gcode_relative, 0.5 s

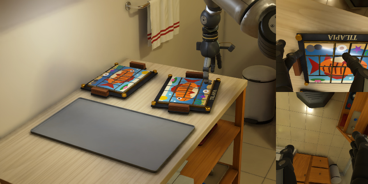R 405 72 1057, 0 0 -100, 0 100 0, 126, tips 0 -75 145, 23 74 147, 0 74 147, -23 74 147. L 520 480 924, 1 0 -100, -100 9 -1, 90, tips 0 57 145, 23 -84 142, 0 -51 147, -23 -83 142. Base. Camera -1029 272 1632, 85 28 -45, 29 -96 -6

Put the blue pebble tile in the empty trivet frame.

T1 G91 G1 X-0.4 Y-0.3 Z0.2
T2 G91 G1 X-67.5 Y-56.2 Z57.4 A0.1 B0.8 C-24.3 S96.7
T2 M100 (thumb) 0.0 -0.8 0.2
T2 M100 (index) 0.0 -8.5 -7.2
T2 M100 (middle) 0.0 -1.1 0.2
T2 M100 (ring) 0.0 -9.3 -6.5
